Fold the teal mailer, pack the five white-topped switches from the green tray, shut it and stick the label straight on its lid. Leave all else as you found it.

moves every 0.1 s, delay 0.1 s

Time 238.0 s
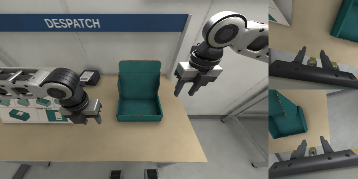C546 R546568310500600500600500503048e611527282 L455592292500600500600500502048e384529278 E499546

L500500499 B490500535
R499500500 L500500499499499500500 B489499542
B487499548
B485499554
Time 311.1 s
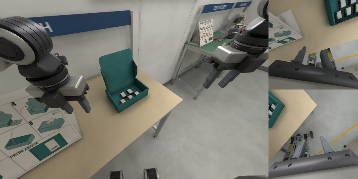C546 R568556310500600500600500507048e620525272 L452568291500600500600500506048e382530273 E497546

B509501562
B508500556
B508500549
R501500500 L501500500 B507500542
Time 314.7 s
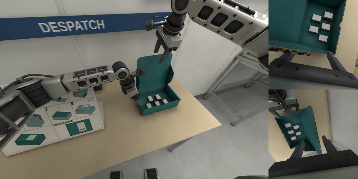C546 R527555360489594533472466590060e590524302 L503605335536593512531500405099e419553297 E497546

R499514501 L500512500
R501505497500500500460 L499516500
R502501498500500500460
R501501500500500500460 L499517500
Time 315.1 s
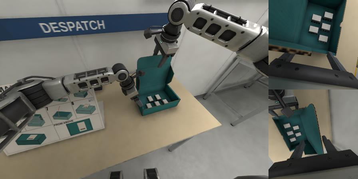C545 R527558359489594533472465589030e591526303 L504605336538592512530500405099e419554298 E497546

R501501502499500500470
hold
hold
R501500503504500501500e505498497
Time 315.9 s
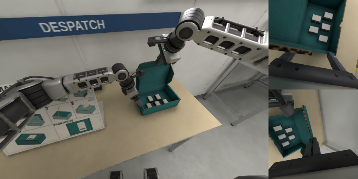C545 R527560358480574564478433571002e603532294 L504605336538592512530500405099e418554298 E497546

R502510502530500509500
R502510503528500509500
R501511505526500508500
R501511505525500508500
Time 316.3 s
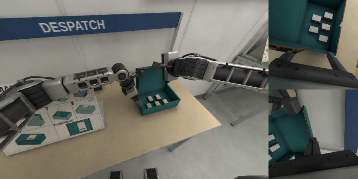C545 R527564358472536589489407535002e611543285 L504605336538592512530500405099e419554298 E497546

R501511505524500508500
R501511507524500507500
R500512509524500507500
R500511508520500506500
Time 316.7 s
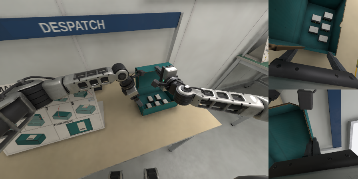C545 R527568359470496595501400497002e609559279 L504605336538592512530500405099e419554298 E497546

R501509506514500504500e491517499
R502503503501500500500
R504496499485501496500
R505492495477501493500
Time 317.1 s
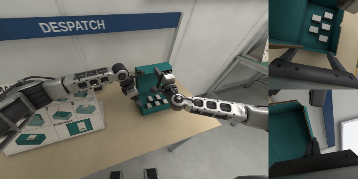C545 R527568359470495595501400496002e609559279 L504605336538592512530500405099e419554298 E497546

R505492494476500493500
R505492495476500493500
R505492495476500493500
R504494496481500494523
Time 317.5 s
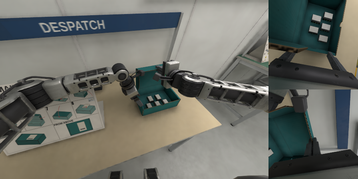C545 R528564355471535589489406533002e612545282 L504605336538592512530500405099e419554298 E497546

R503498499
R502501501499500500500
R501502501
R503496493e504492496
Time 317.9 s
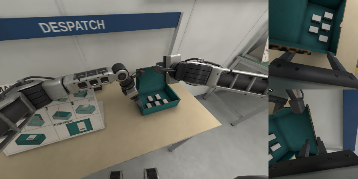C545 R529563354472542586487409540025e612542283 L504605336538592512530500405099e418554298 E497546

R508487479499500500500e510489488
R508481478494500498500e509483491
R505480491485501495500e497477507
R501478501478501493500e487476520
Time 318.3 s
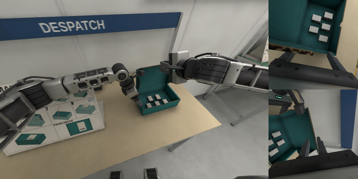C545 R532556347475552582484415549025e614535281 L504605336538592512530500405099e418554298 E497546

R498480508473500492500e478481530
R495485515468499491500e466481537 Le503504500
R493492520467499490540
R492498521469500490540
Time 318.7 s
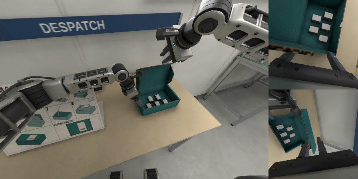C545 R530548352484585550474448581027e600526296 L504605336538592512530500405099e418553298 E497546

R493503521471500491540
R495508520474500493517
R496511519478501494500
R496512518480501494500
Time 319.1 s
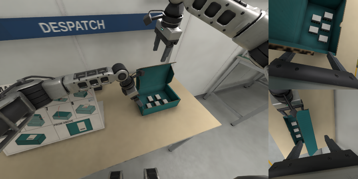C545 R527551360496599512469487594075e579520307 L504605336538592512530500405099e418553298 E497546

R498509513487501495500
R500505506495501498500
hold
R501501503501500500500
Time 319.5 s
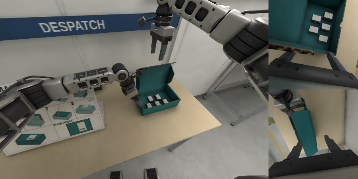C545 R526552362500600499470501595075e570519310 L504605336538592512530500405099e418553298 E497546

R501502503
R501515502
R502533502
R503543499
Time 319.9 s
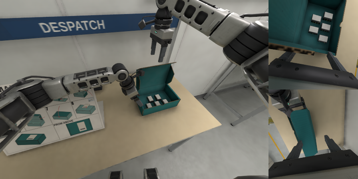C545 R526559363500600500469500595075e572523310 L504605336538592512530500405099e418553298 E497546

R504544494500500500493
R506533486504500501500e529517491
R509518478509500503475e543509484
R510513473515500505500e549511477 Le504506500
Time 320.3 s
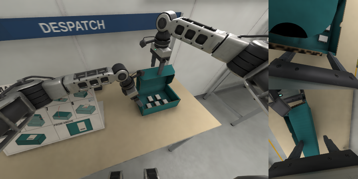C545 R529572356498600507470493595046e584530306 L504605336538592512530500405099e419554298 E497546

R511515472520500506500
R511519472521500507495
R510524475519500506500
R509530478517500505497
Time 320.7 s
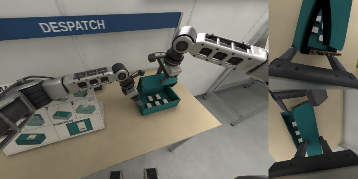C545 R533578343488592537472461588043e604537293 L504605336538592512530500405099e418553298 E497546

R508533482516500505500
R507534486516500505500
R505532491516500505500
R503528494512500504497
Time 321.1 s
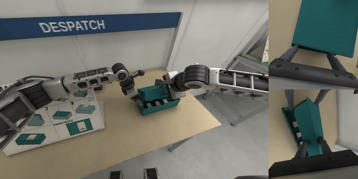C545 R535591335481579559476438575041e614544280 L504605336538592512530500405099e418553298 E497546

R502524497507500502500
R503519496498500499500
R505513490485500496500
R506509486477500493508
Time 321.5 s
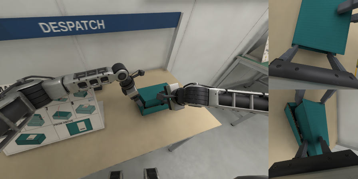C545 R537598330482581555475442577040e615546278 L504605336538592512530500405099e418553298 E497546

R505511487475500492500
R504515489477500492500
R503516492479500493500e487498518
R502515495484500496500
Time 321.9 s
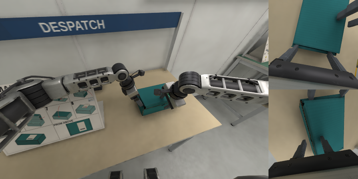C545 R538604325492597524470474592048e610545285 L504605336538592512530500405099e418553298 E497546

R501512499491500498500
R501510500
hold
hold
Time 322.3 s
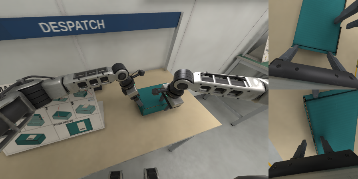C545 R539606324494598517470482594048e608545287 L504605336538592512530500405099e418553298 E497546

hold
R507475508499500499482 L497491499
R508451516500499500500 L493468495499500503460e495480504
R483462518505495505500 L486458481499500504460e485474501
R454488517510490510500 L476468464498500507465
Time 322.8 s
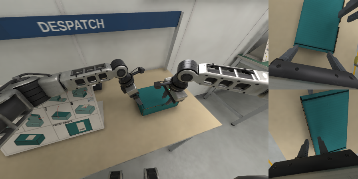C546 R539594328493598518469481593030e607540288 L501596333535593511530500405069e415547297 E497546

R440501518512487511500 L472475458498500508500
R439502518513487512500 L471475457498499508500
R439501518513487512500 L471475456497499508500
R439501518513487512500e474513516 L471475456496500508500
